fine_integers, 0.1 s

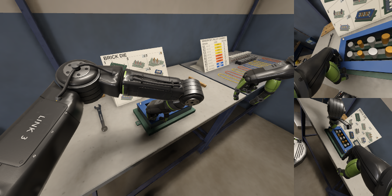R 401 -357 201, 0 0 -100, 50 87 0, 19, tips 15 23 124, 15 71 126, 7 43 74, -10 40 66, -21 40 60. L 425 -46 64, -1 0 -100, -50 -86 0, 12, tips 18 -29 106, 17 -67 108, 6 -43 74, -10 -40 66, -22 -40 59. Base. Camera 108 -2 439, 78 0 -62, 0 -100 0
40119,-35710,20106,-8062,-30357,30,1881,1536,2310,12419,1531,7064,12566,669,4319,7389,-1024,4043,6577,-2131,3951,5961,42494,-4570,6433,-30314,8171,108,1169,1750,-2856,10642,1747,-6704,10781,573,-4346,7432,-994,-4024,6615,-2178,-3954,5940,0,0,0

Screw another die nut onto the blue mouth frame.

40085,-35790,20091,-8067,-30355,8,1924,1522,2259,12416,1553,7050,12491,666,4325,7405,-1035,4035,6532,-2095,3956,5968,43050,-2879,6440,-30313,8205,41,993,1705,-2837,10666,1788,-6374,10713,620,-4352,7403,-998,-4001,6528,-2160,-3955,5951,6,-12,-3
